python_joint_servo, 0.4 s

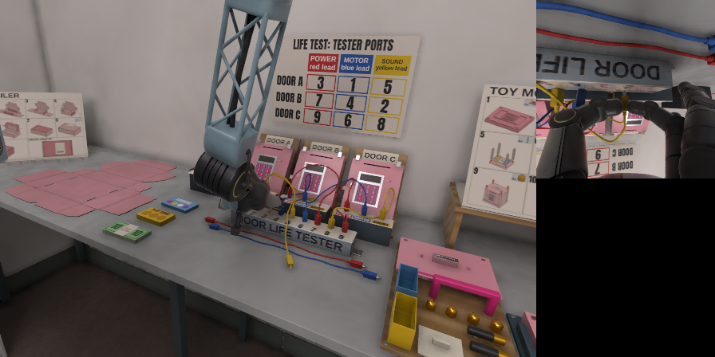R joints -25 63 18 118 -15 -50 -106, 564 538 64, 43 72 -55, -85 53 4, 4, tips 0 -16 158, 30 94 177, 0 12 161, -30 94 176. Torso joints 590. Base. Camera 375 -188 402, 27 90 -34, 96 -27 5
arm.servo_j([-0.432, 1.102, 0.317, 2.051, -0.260, -0.879, -1.852])
arm.gripper.move(0.004)
arm.move_thumb(0.000, -0.016, 0.158)
arm.move_index(0.030, 0.094, 0.177)
arm.move_middle(0.000, 0.012, 0.161)
arm.move_ring(-0.030, 0.094, 0.176)
torso.move(0.590)
base.move(0.000, 0.000, 0.000)

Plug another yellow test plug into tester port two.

arm.servo_j([-0.433, 1.108, 0.315, 2.048, -0.262, -0.880, -1.852])
arm.gripper.move(0.000)
arm.move_thumb(0.000, -0.003, 0.150)
arm.move_index(0.030, 0.094, 0.176)
arm.move_middle(0.000, -0.009, 0.148)
arm.move_ring(-0.030, 0.095, 0.176)
